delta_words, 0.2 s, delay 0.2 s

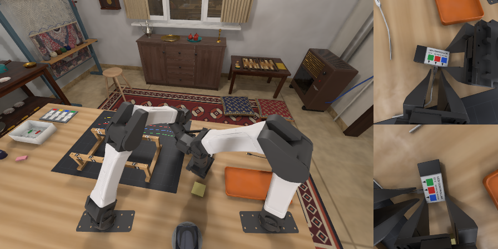R 86 632 386, 7 98 19, 85 4 -52, 40. L 62 617 426, 48 83 -28, -53 2 -85, 21. Camera 1508, 0 71 71, 100 0 0

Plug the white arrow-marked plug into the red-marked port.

R up 10 away 2 cw 2 close 10 L left 18 up 83 away 21 tipaway 3 ccw 2 tipright 3
